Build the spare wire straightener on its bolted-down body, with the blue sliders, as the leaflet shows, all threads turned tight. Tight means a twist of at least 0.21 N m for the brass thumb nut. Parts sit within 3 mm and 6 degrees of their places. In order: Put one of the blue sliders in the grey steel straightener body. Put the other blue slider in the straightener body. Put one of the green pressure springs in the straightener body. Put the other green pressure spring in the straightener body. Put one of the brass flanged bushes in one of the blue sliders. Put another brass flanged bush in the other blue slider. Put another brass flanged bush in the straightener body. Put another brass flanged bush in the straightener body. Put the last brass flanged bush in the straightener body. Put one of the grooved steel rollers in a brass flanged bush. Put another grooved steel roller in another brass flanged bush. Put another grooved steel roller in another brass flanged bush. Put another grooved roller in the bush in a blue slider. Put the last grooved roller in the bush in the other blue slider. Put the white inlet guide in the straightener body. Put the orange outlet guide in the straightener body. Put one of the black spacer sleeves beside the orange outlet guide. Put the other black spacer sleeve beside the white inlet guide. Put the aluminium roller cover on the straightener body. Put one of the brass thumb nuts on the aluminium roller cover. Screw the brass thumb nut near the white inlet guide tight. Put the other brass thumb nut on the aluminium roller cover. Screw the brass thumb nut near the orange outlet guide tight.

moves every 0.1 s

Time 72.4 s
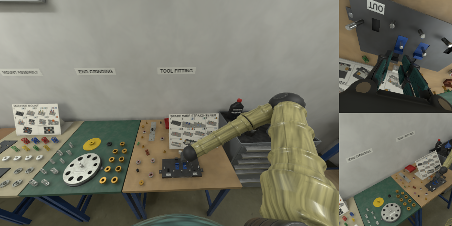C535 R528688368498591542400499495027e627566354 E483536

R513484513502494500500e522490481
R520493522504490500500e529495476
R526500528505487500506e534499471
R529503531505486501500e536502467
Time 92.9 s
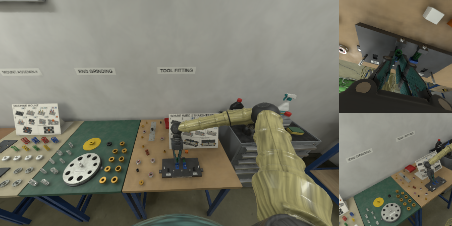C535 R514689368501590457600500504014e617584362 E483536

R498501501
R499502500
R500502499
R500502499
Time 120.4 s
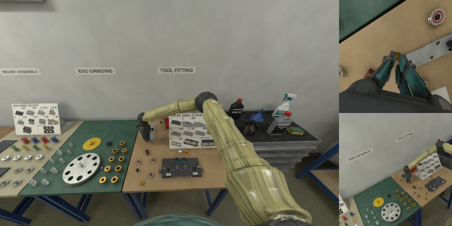C535 R452692417499600501567500574012e552576379 E483536

R538494454e541483498
R538494454499500499500e540483496
R538495454e540483494
R539496454e538486493
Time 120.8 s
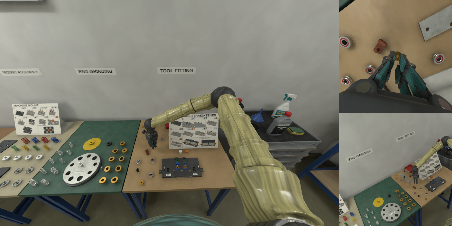C535 R469689397500600501567499574012e570568378 E483536

R539494455e538487492
R539495454e537489491
R539495454e536491490
R539495454e537492488
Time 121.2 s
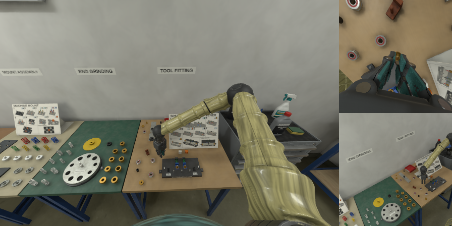C535 R486688377500600501567500574012e587564374 E483536

R538495455e537495487
R536496456e535497487
R533495461e529495488
R529497466e526498489
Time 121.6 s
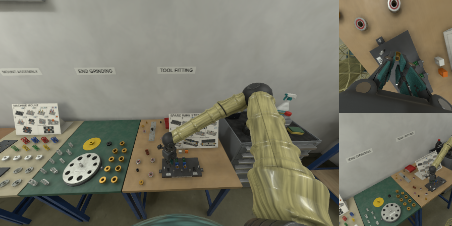C535 R501685358500600501567500574012e602561368 E483536

R523497472e522500490
R517499480e514500493
R511501487e510500496
R506503492e505503498
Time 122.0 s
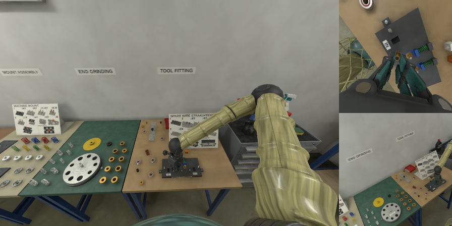C535 R509685349500600500567500574012e609561364 E483536

R503505496
R501504498
R500503500
R499503500
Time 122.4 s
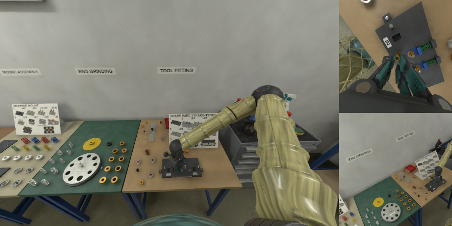C535 R511686348500600500568500574012e610562364 E483536

hold
hold
R500500500
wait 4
R499500500
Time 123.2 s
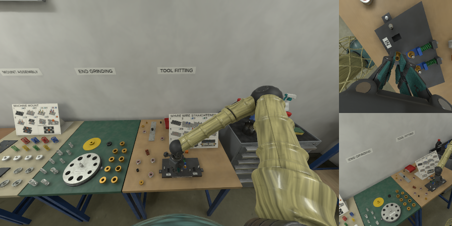C535 R510687348500600500568500574012e609563364 E483536

R499501501
R499503501
R500505500
R500505499
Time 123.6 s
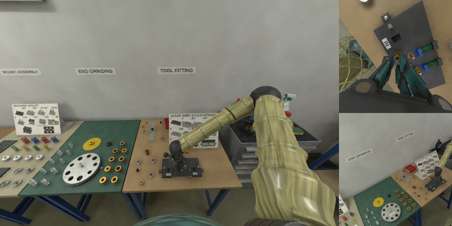C535 R510689348500600500567500574012e609563365 E483536

R500505499
R500506500
R500505500
R500504500
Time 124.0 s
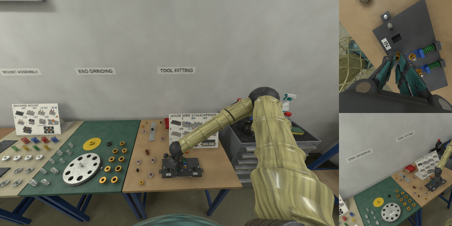C535 R510691348500600500568500574012e608565365 E483536

R500504500
R500505500
R500505500
R500505500
